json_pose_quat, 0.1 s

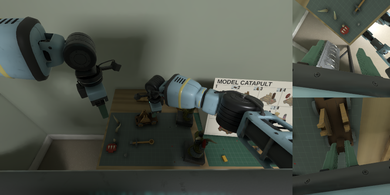R 513 -43 58, 0 0 -100, 98 19 0, 16. L 381 156 282, 0 1 -100, -88 -47 0, 72. Base. Camera 87 -1 643, 68 0 -73, -1 -100 0
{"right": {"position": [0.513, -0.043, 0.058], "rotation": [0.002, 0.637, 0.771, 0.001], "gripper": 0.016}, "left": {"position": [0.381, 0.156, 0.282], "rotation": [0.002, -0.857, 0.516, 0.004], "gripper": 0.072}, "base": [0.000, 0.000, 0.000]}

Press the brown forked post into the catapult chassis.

{"right": {"position": [0.512, -0.043, 0.046], "rotation": [0.000, 0.637, 0.771, 0.000], "gripper": 0.000}, "left": {"position": [0.382, 0.156, 0.282]}}
